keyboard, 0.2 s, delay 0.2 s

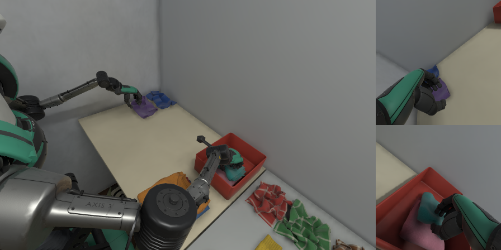R 221 633 502, 8 99 6, 75 -10 66, 26, tips 16 26 124, 21 67 125, 4 67 126, -13 67 121, -28 69 110. L -252 568 845, 11 99 9, -74 14 -65, 31, tips 15 -24 124, 21 -70 125, 4 -69 125, -12 -70 121, -27 -73 109. Base. Camera 707, 5 63 77, 100 -8 0

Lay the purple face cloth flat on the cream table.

R> r14 z5 thumb 0 -2 0 index 0 1 0 L> x1
